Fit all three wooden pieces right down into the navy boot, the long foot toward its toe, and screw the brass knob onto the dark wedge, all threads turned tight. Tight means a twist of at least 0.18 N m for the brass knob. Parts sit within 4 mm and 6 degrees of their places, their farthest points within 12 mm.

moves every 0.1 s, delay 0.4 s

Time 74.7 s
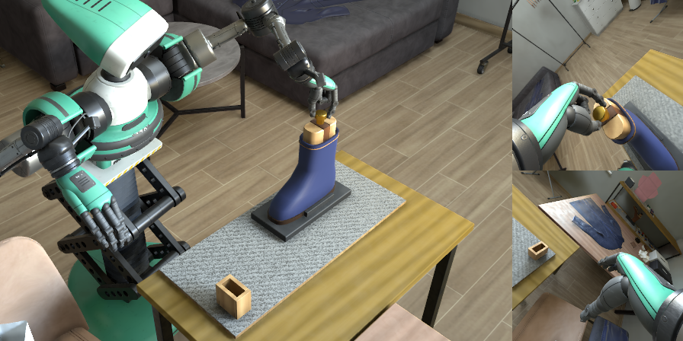C539 R421717473500600500581500441096t515488623i521606624m504606625r487607622l472604602e335720498 L540731597500600500417500445007t502469624i531438626m507456569r490459562l479459556e501694667

Lt516509500i486492500
Lt518507500i483494500
Lt513502499i488499499
Lt506495499i495506499
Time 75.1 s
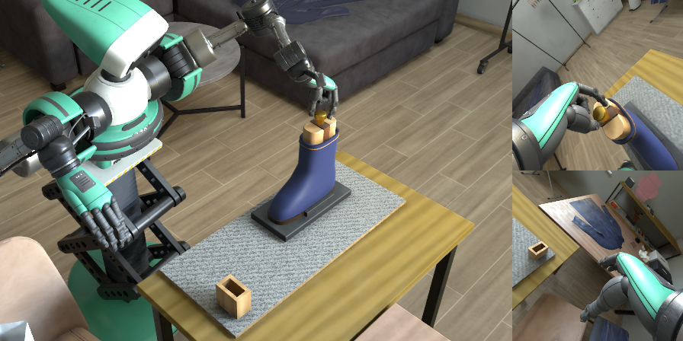C539 R421717473500600500581500441096t515488623i521606624m504606625r487607622l472604602e335720498 L540732597500600500417500445009t497470624i534436626m507456569r490459562l479459556e501694667

Lt502489498i500511498
Lt500487498i501513498
Lt498489498i502511498
Lt497489498i503511498
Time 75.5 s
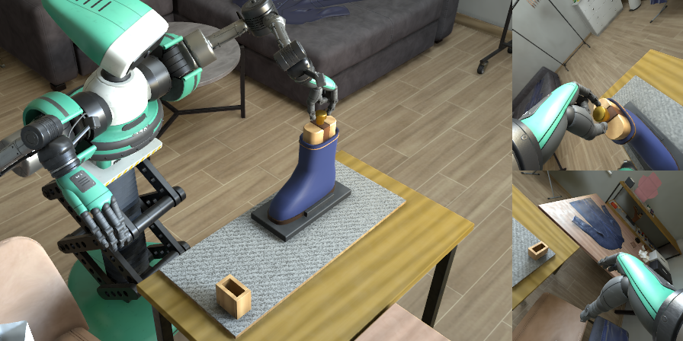C539 R421717473500600500581500441096t515488623i521606624m504606625r487607622l472604602e335720498 L540732597500600500417500445021t516478624i516428626m507456569r490459562l479459556e501694667

Lt495489498i504512497
Lt494488498i505512497
Lt494487498i506513497
Lt495486498i506514497
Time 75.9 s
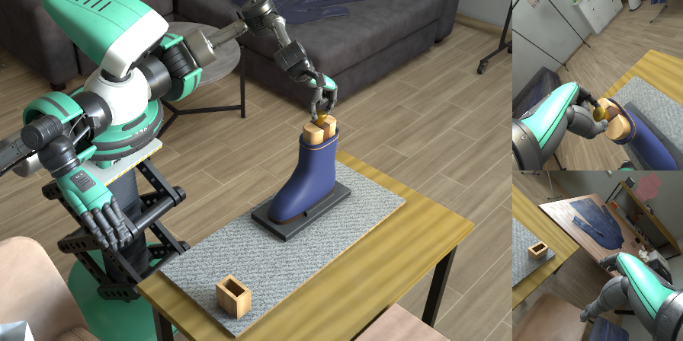C539 R421717473500600500581500441096t515488623i521606624m504606625r487607622l472604602e335720498 L540731597500600500417500445015t517474624i515432625m507456569r490459562l479459556e501694667

Lt496485498i504514497
Lt498485498i501514497
Lt500486498i498513497
Lt496498500i503502500
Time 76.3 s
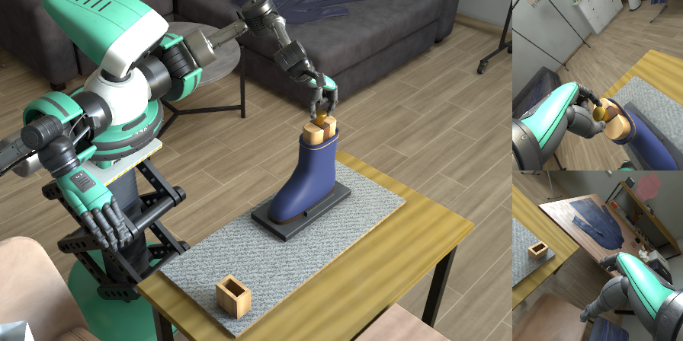C539 R421717473500600500581500441096t515488623i521606624m504606625r487607622l472604602e335720498 L540731597500600500417500445014t510473624i522433626m507456569r490459562l479459556e501694667

Lt496501500i504498500
Lt498503500i503497500
L500501501t504506500i497494500
Lt512509500i488492500
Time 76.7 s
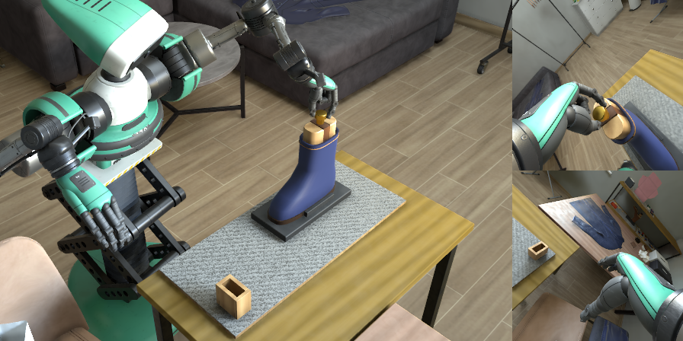C539 R421717473500600500581500441096t515488623i521606624m504606625r487607622l472604602e335720498 L540731597500600500417500445006t501468624i531438625m507456569r490459562l479459556e501694667

Lt518508500i483493500
Lt515504500i485497500
Lt509498499i492503499
Lt503491498i498509498
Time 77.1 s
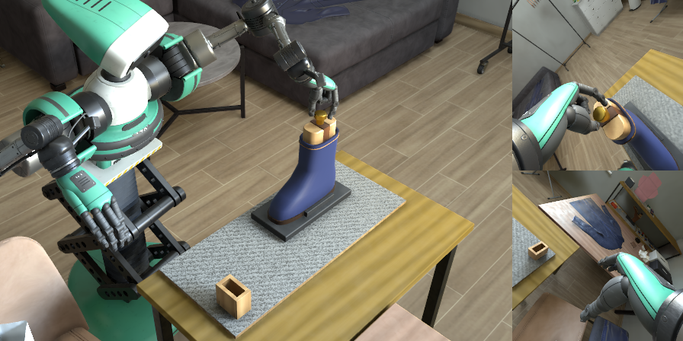C539 R421717473500600500581500441096t515488623i521606624m504606625r487607622l472604602e335720498 L540732598500600500417500445010t499471624i533435626m507456569r490459562l479459556e501694667

Lt501487498i501512498
Lt498489498i502512498
Lt497489498
Lt496489498i504512497
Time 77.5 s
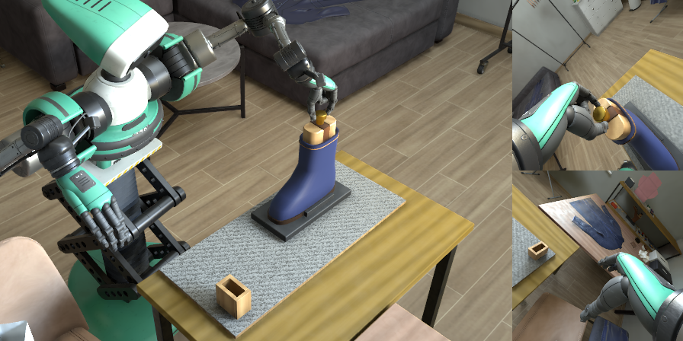C539 R421717473500600500581500441096t515488623i521606624m504606625r487607622l472604602e335720498 L540732598500600500417500445019t517477624i515430625m507456569r490459562l479459556e501694667

Lt495488498i505512497
Lt494487498i506513497
Lt494486498i505513497
Lt496485498i505514497
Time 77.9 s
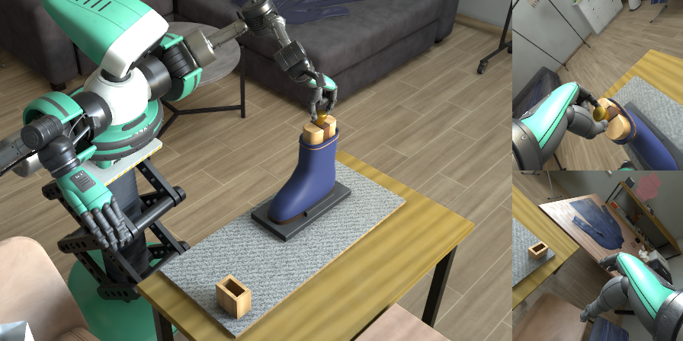C539 R421717473500600500581500441096t515488623i521606624m504606625r487607622l472604602e335720498 L540732598500600500417500445016t517475624i515432625m507456569r490459562l479459556e501694667

Lt498485498i503515497
Lt500485498
L500500500t496497500i503503500
Lt495500500i503500500
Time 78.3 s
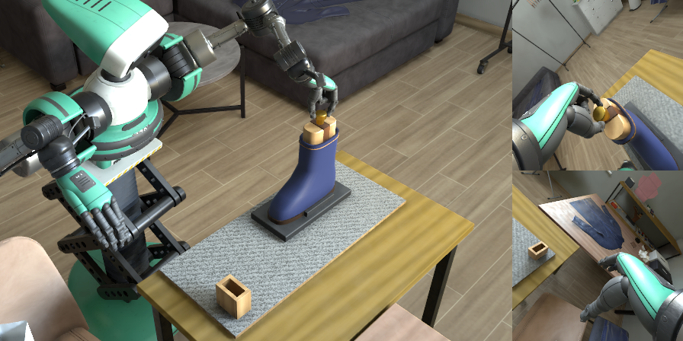C539 R421717473500600500581500441096t515488623i521606624m504606625r487607622l472604602e335720498 L540732598500600500417500445013t508473624i524433626m507456569r490459562l479459556e501694667

Lt496502500i503498500
Lt501504500i499496500
Lt509508500i492492500
Lt517509500i485492500
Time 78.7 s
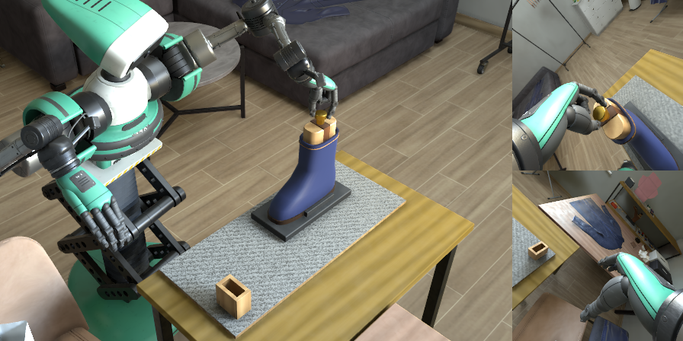C539 R421717473500600500581500441096t515488623i521606624m504606625r487607622l472604602e335720498 L540732597500600500417500445006t500468624i532438626m507456569r490459562l479459556e501694667

Lt517506500i483494500
Lt511500499i489500499
Lt505493499i496507499
Lt502488498i501513498
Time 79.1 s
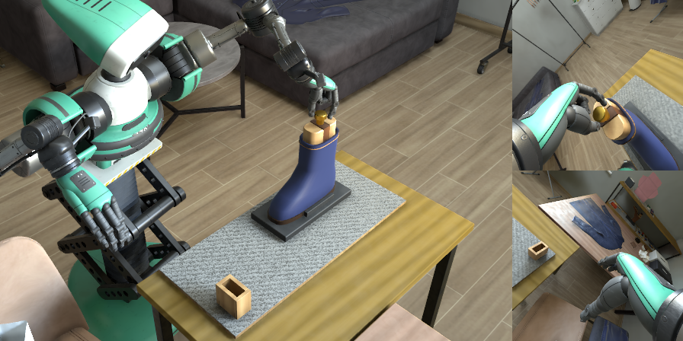C539 R421717473500600500581500441096t515488623i521606624m504606625r487607622l472604602e335720498 L540732597500600500417500445013t501472624i531434626m507456569r490459562l479459556e501694667

Lt499489498i502513498
Lt498490498
Lt497489498i503511497
Lt495489498i504512497
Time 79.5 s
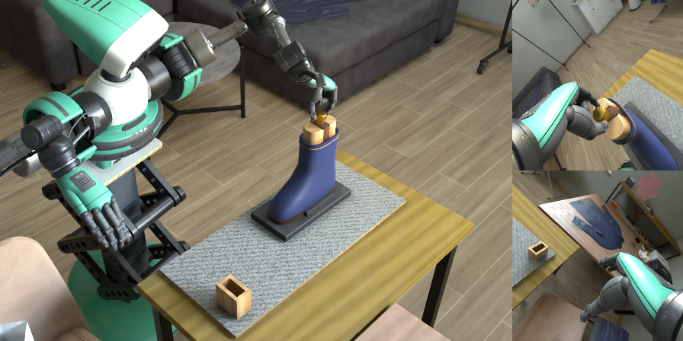C539 R421717473500600500581500441096t515488623i521606624m504606625r487607622l472604602e335720498 L540732597500600500417500445018t517476624i515430625m507456569r490459562l479459556e501694667

Lt494488498i506512497
Lt494486498i506513497
Lt495485498i505514497
Lt497485498i503515497
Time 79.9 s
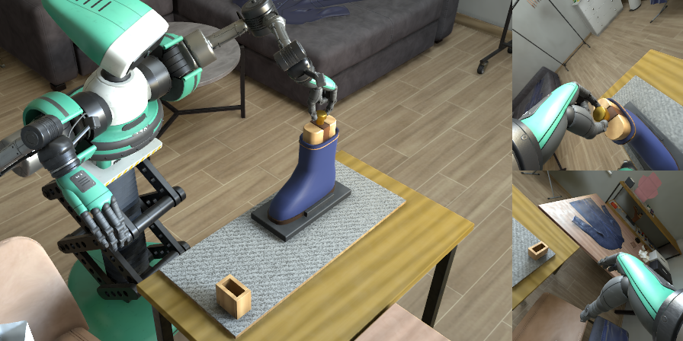C539 R421717473500600500581500441096t515488623i521606624m504606625r487607622l472604602e335720498 L540732597500600500417500445016t516475624i516432626m507456569r490459562l479459556e501694667

Lt499485498i501514497
Lt496496500i503504500
Lt496499500i503501499
Lt496501500i504499500
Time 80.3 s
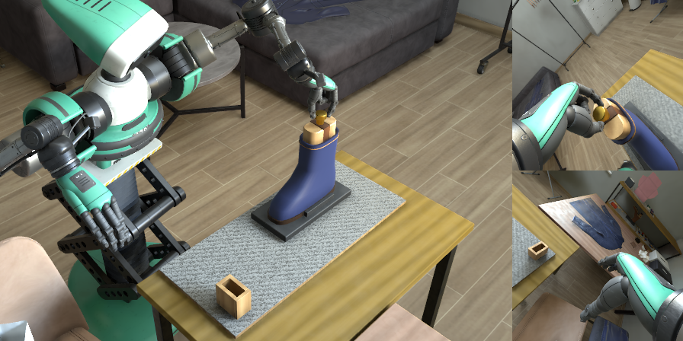C539 R421717473500600500581500441096t515488623i521606624m504606625r487607622l472604602e335720498 L540732597500600500417500445012t506472624i526434626m507456569r490459562l479459556e501694667

Lt498503500i501497500
Lt505507500i495493500
Lt514509500i487491500
Lt519507500i483493500
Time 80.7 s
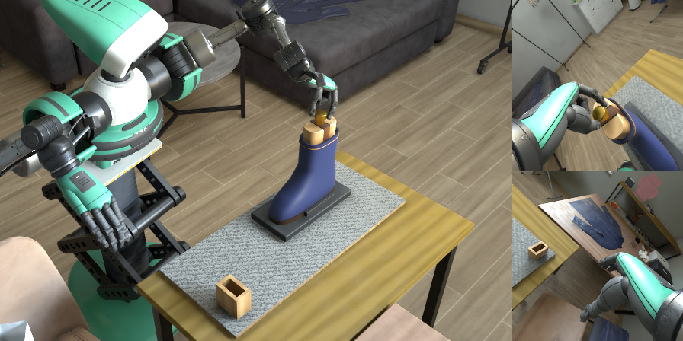C539 R421717473500600500581500441096t515488623i521606624m504606625r487607622l472604602e335720498 L540732597500600500417500445007t499469624i532438626m507456569r490459562l479459556e501694667

Lt515503499i487498499
Lt507496499i493505499
Lt502490498i499511498
Lt500487498i501513498
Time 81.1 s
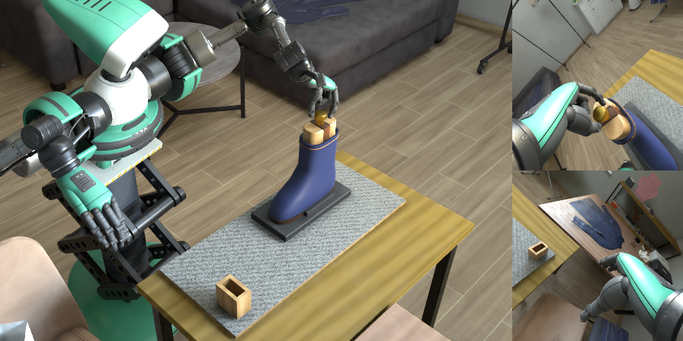C539 R421717473500600500581500441096t515488623i521606624m504606625r487607622l472604602e335720498 L540732597500600500417500445016t504475625i528431626m507456569r490459562l479459556e501694667

Lt498489498
Lt497489498i503511498
Lt496489498i505512497
Lt495488498i506512497
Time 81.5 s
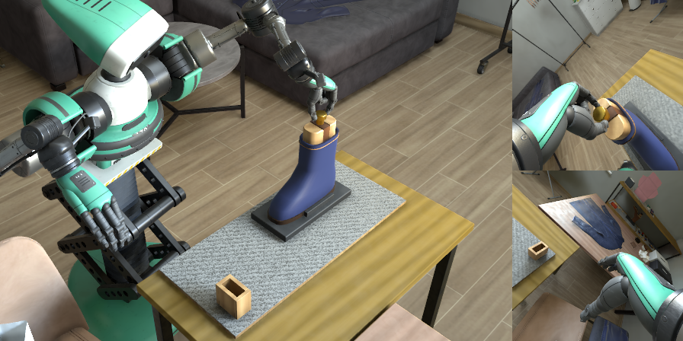C539 R421717473500600500581500441096t515488623i521606624m504606625r487607622l472604602e335720498 L540732597500600500417500445017t518475624i515431625m507456569r490459562l479459556e501694667

Lt494487498i506513497
Lt495486498i505513497
Lt496485498i504514497
Lt498485498i502514497
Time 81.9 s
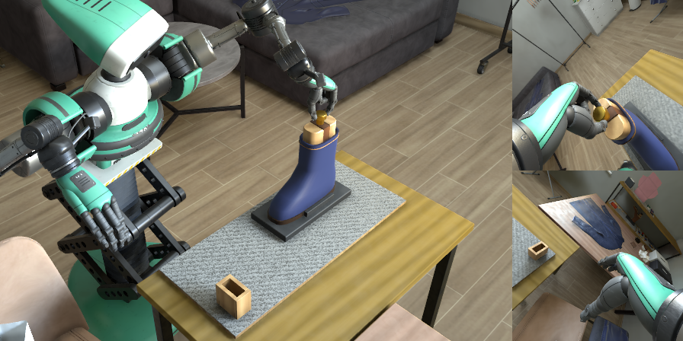C539 R421717473500600500581500441096t515488623i521606624m504606625r487607622l472604602e335720498 L540732597500600500417500445015t514474624i518432625m507456569r490459562l479459556e501694667

Lt500485498i499514497
Lt496498500i503502500
Lt495501500i503499500
Lt497503500i503498500
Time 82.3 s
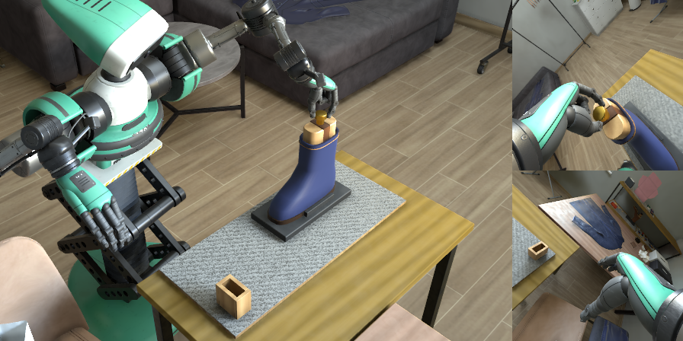C539 R421717473500600500581500441096t515488623i521606624m504606625r487607622l472604602e335720498 L540732597500600500417500445009t504470624i529436625m507456569r490459562l479459556e501694667

Lt502505500i498494500
Lt511509500i490492500
Lt517508500i483492500
Lt517506500i484495500
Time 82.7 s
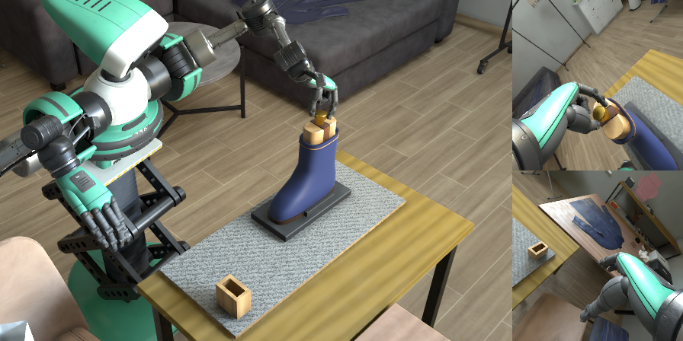C539 R421717473500600500581500441096t515488623i521606624m504606625r487607622l472604602e335720498 L540732597500600500417500445007t498469624i534438625m507456569r490459562l479459556e501694667

Lt510499499i491502499
Lt504492499i497508499
Lt501487498i501513498
Lt498489498i502512498
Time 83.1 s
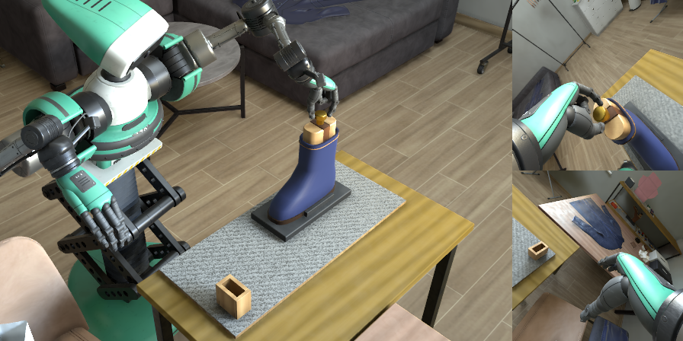C539 R421717473500600500581500441096t515488623i521606624m504606625r487607622l472604602e335720498 L540732597500600500417500445020t511477624i521429626m507456569r490459562l479459556e501694667

Lt497490498
Lt496489498i503511497
Lt495488498i505512497
Lt494487498i506512497
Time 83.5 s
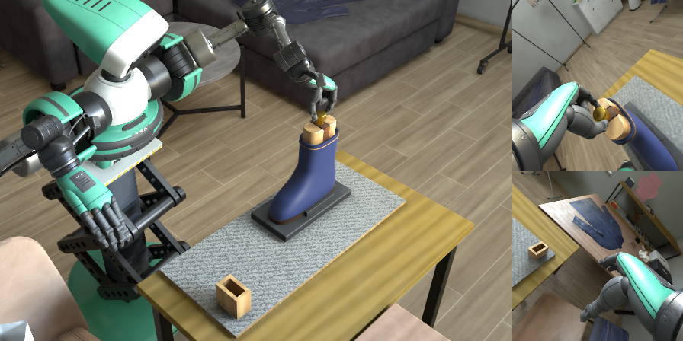C539 R421717473500600500581500441096t515488623i521606624m504606625r487607622l472604602e335720498 L540732597500600500417500445016t518475624i515432625m507456569r490459562l479459556e501694667

Lt494486498i506513497
Lt495485498i504514497
Lt497485498i502515497
Lt499485498i500514497
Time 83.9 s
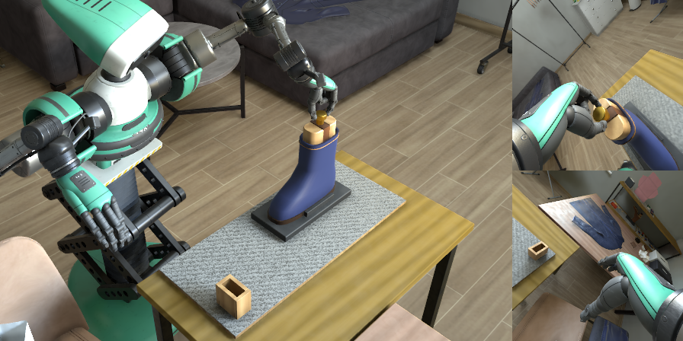C539 R421717473500600500581500441096t515488623i521606624m504606625r487607622l472604602e335720498 L540732597500600500417500445015t513474624i519432626m507456569r490459562l479459556e501694667

Lt496496500i503504500
Lt496500500i504501500
Lt496501500i504498500
Lt500503499i501496499
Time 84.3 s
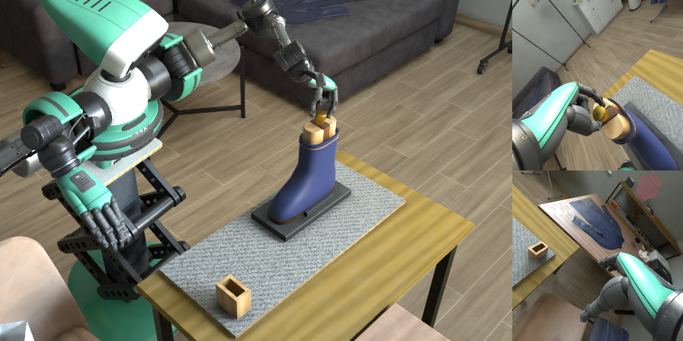C539 R421717473500600500581500441096t515488623i521606624m504606625r487607622l472604602e335720498 L540732597500600500417500445008t502470624i529437626m507456569r490459562l479459556e501694667

Lt507507500i493492500
L500500500t515509500i485492500
Lt518508500i483494500
Lt513502499i488500499
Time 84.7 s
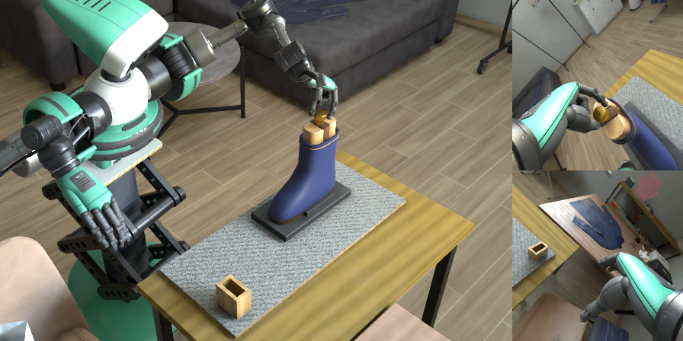C539 R421717473500600500581500441096t515488623i521606624m504606625r487607622l472604602e335720498 L540732597500600500417500445008t497469624i534437626m507456569r490459562l479459556e501694667

Lt507495499i495506499
Lt502489498i500511498
Lt500488498i501512498
Lt498489498i502511498
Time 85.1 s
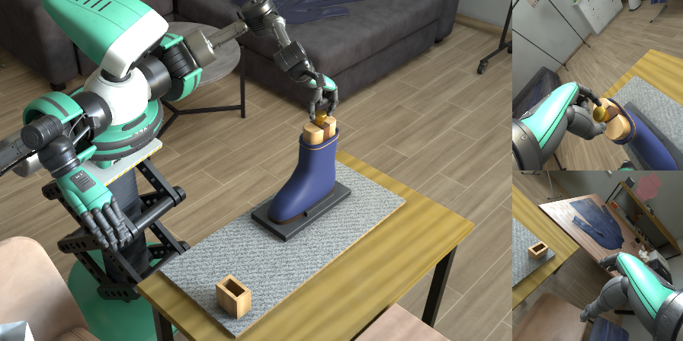C539 R421717473500600500581500441096t515488623i521606624m504606625r487607622l472604602e335720498 L540732597500600500417500445021t514478624i518428625m507456569r490459562l479459556e501695667

Lt497489498i503511498
Lt495489498i504512497
Lt494488498i505512497
Lt494487498i506513497
Lt495486498i506514497
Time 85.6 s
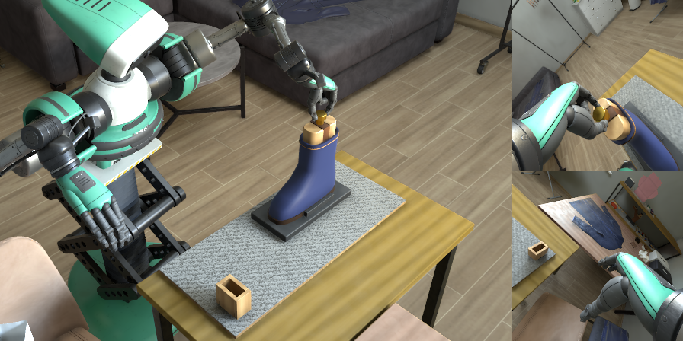C539 R421717473500600500581500441096t515488623i521606624m504606625r487607622l472604602e335720498 L540732597500600500417500445015t517474624i515432625m507456569r490459562l479459556e501695667

Lt496485498i504515497
Lt498485498i501514497
Lt501485498i499513497
Lt496498500i503502500
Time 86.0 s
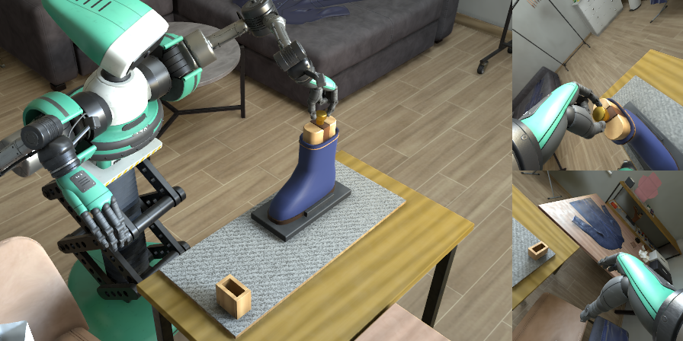C539 R421717473500600500581500441096t515488623i521606624m504606625r487607622l472604602e335720498 L540732597500600500417500445014t510474624i522433625m507456569r490459562l479459556e501694667

Lt496501500i504498500
Lt497503500
Lt504506500i497494500
Lt512509500i488492500
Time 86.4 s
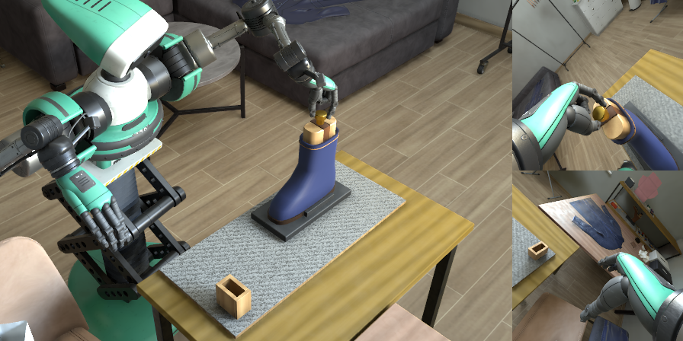C539 R421717473500600500581500441096t515488623i521606624m504606625r487607622l472604602e335720498 L540732597500600500417500445006t501468624i531438625m507456569r490459562l479459556e501694667

Lt518508500i483492500
Lt515504500i485497500
Lt509498499i492503499
Lt503491499i498510499
